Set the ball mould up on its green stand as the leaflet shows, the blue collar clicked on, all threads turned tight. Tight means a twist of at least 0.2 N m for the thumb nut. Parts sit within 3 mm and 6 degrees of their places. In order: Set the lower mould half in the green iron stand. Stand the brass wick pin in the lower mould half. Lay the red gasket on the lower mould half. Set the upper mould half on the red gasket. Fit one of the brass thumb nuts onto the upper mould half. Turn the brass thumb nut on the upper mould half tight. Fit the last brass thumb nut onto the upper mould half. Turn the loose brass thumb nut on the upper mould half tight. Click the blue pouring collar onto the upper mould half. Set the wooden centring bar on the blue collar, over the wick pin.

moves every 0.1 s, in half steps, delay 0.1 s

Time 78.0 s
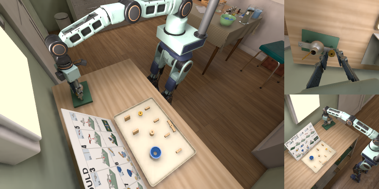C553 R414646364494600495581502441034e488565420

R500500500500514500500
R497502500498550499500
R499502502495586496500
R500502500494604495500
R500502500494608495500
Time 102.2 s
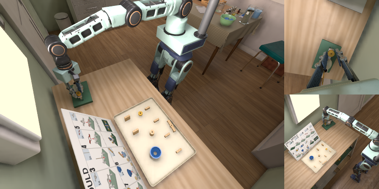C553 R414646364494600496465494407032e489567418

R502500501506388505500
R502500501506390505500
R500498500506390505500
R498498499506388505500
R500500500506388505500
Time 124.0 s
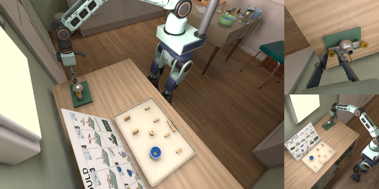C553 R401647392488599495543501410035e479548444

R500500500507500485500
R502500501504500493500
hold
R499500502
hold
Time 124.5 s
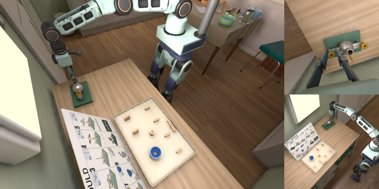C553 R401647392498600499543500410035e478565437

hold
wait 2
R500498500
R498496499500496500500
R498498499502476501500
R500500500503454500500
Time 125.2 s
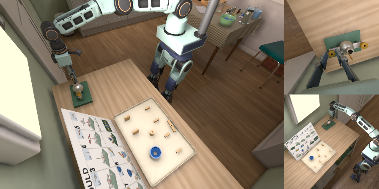C553 R401646392497600499545500411035e478565437

R500500500501444498500
R500502500500448500500
R500502500502468501500
R500498500500488500465
R500500500500502500500
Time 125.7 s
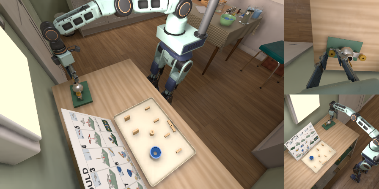C553 R401646392498600500576502436035e478566437

R500502500500514500500
R500500500500550500500
R499500502498588499500
R499500502498604499500
R499500502498608499500
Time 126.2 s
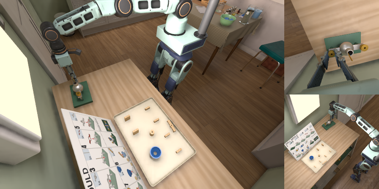C553 R401646392498600499541500409024e478567436

R500500500498608499500
R500500500497606500500
R500498500497606500500
R500498500496606499500
R500498500496608499500
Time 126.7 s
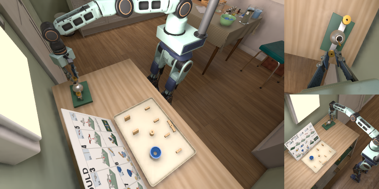C553 R401646392498600500446499416023e479566435

R500498500497608500500
R500498500497608500500
R498498499497608500500
R498498499497608500500
R498498499497608500500e499496504
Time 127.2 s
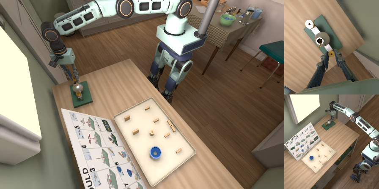C553 R401646392498600500400498501023e479565434

R498498499497606500500
R498498499496600499500
R497498500497564500500
hold
hold
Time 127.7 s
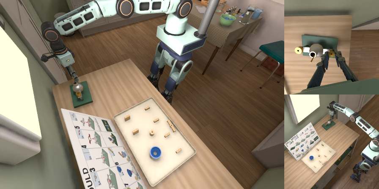C553 R401646392498600500429498571023e479565434

hold
R497498500500496500510
R497498500500484500509
R498500499500448500500
R501502498502410501500
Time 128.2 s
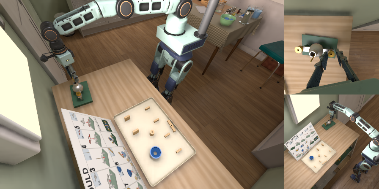C553 R401646392498600500423498564032e479566434

R500502500502392501500
R500498500502388501500
R499500502502388501500
R500500500502388501500
R502500501503388500500
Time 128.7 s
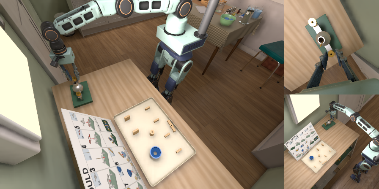C553 R401646392497600500405497470032e479565435

R501500498503388500500
R500500500502388501500
R500500500502388501500
R500500500502388501500
R500502500502390501500
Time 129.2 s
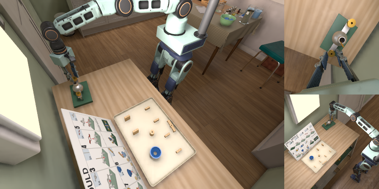C553 R401646392498600500479499402032e478565436

R500500500502390501500
R502498501502390501500
R500500500503388500500
R500500500503388500500
R500502500502388501500
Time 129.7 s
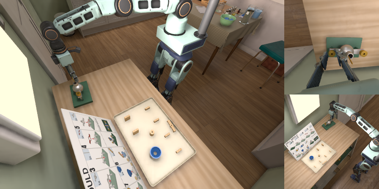C553 R401646392498600499573501432032e478566436

R500500500500388503500
R500500500503388503500
R500500500503390503500
R500500500502390501500
R499498502502388501500e494508508
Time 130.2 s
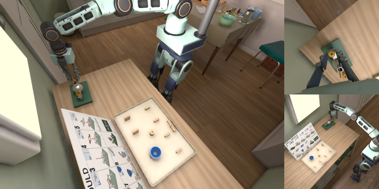C553 R401646392497600500596503529032e477566437

R500502500503388500500
R500502500502388501500
R500500500502388501500
R500498500502390501500
R500500497502388501500
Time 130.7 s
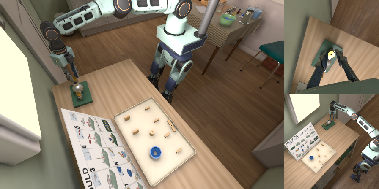C553 R401646393498600500523501597032e477567439

R500500500502396501500
R502500501502434501500
hold
hold
hold
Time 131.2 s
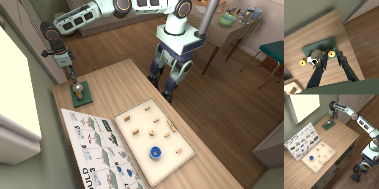C553 R401646392498600500464499593032e476567439

R500500500500504500468
R500500500500514500500
R500500500498552499500
R497500500498590499500
R499500502498608499500
R499500502498612499500
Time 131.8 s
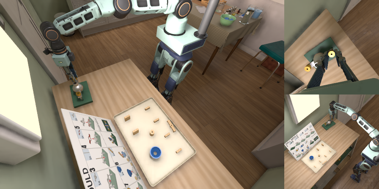C553 R401646392498600500500500600025e477568438

R499500502497612500500
R499500502497614500500
R499500502498612499500
R499500502498610499500
R499500502498612499500
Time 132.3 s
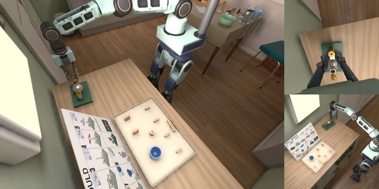C553 R401646392498600500586502551025e477567437

R499500502498612499500e499502504
R499500502498612499500
R499500502498612499500
R499500502498614499500
R499500502498614499500
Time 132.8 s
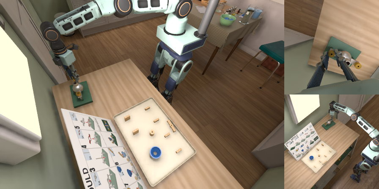C553 R401646392498600500588502452025e477567437

R499498502497612500500
R499498502497612500500
R499498502498612499500
R497498500497612497500
R499498502497612500500
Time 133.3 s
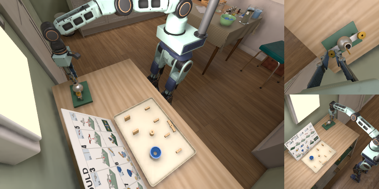C553 R401646392498600500502500400025e478566436

R499498502497612500500
R499498502497612500500
R499498502497612500500
R497498500497614500500
R497498500497612500500
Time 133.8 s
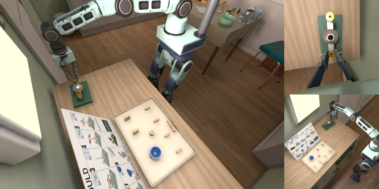C553 R401646392498600500415498448025e479565435

R497498500497612500500
R499498502498612499500
R499498502498612499500
R499498502500604500500
R497498500500566500500
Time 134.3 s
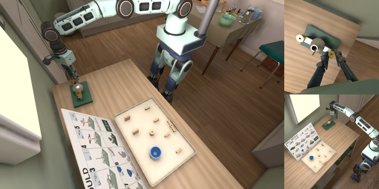C553 R401646392498600499412499547025e479565434

R497498500500524500500
hold
hold
R499498502499496502510
R499498502499484502508
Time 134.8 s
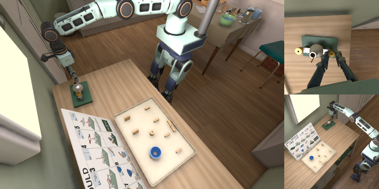C553 R401646392498600500430499571025e479566433

R500498500500446500500
R500502497503410500500
R501502498502392501500
R501500498502388501500
R500498500502388501500
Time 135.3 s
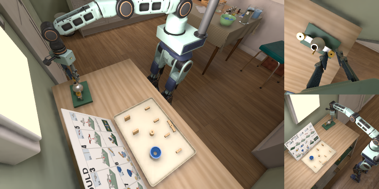C553 R401646392498600500402498521033e479565434

R500502500502388501500e494504510
R500500500502388501500
R499498502502388501500
R500500500503388503500
R500502500502390501500
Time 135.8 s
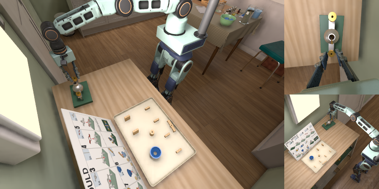C553 R401646392498600499433498426033e478565436

R502498501503390500500
R502500501503388500500
R501500498502388501500
R500500500502388501500
R500500500502388501500
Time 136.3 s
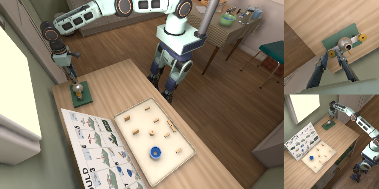C553 R401646392498600500530500404033e478566436

R500502500502390501500
R500500500502390501500
R500500500502388501500
R500500500502388501500
R499500502503390503500
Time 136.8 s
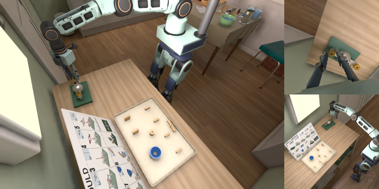C553 R401646392498600499597502478033e477566437

R500500500503390503500
R500500500502388501500
R500500500502388501500
R500500500502388501500
R501500498502390501500
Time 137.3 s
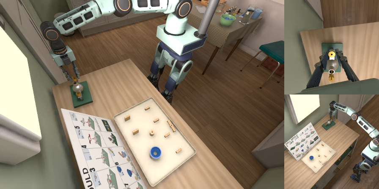C553 R401646393497600499569502573033e477566438

R500502500503388500500
R499500502502388501500e495510506
R498500499502396501500
R500498500502436501500
hold
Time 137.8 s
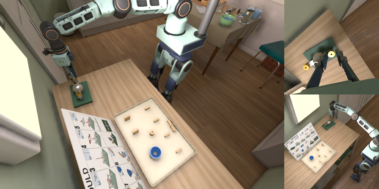C553 R401646393498600499475500597033e476568439

R500500500500496500500
hold
hold
R500500500500504500467
R500500500500516500500
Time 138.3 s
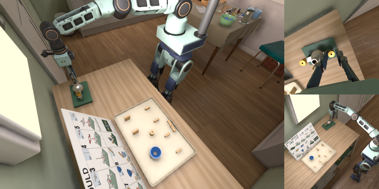C553 R401646392498600500464500593033e476568439

R500500500500552500500
R500500500498590499500
R500500500498608499500
R500500500498612499500
R500500500498612499500
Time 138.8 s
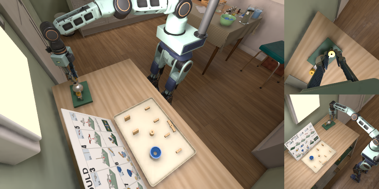C553 R401646392498600500521501598025e477568438

R500500500497612500500
R500500500497612500500
R500500500498612499500
R498498499498612499500
R498498499498610499500
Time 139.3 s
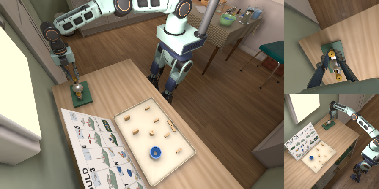C553 R401646392498600500595502531024e477566438

R498498499497610500500
R497498500497612500500
R497498500497614500500
R497498500498612499500
R497498500498612499500e500504503
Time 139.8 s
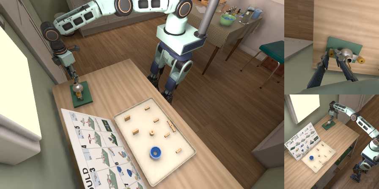C553 R401646392498600500575502434023e478566436

R497498500497612500500
R497498500497612500500
R497498500497610500500
R497498500496612499500
R497498500496612499500
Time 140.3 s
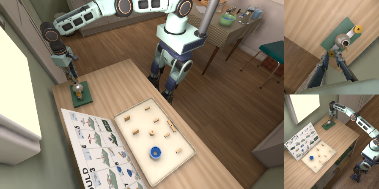C553 R401646392498600501481500402023e478566436

R499498502497612500500
R499498502497612500500
R499498502497612500500
R499498502497612500500
R499498502500610500500
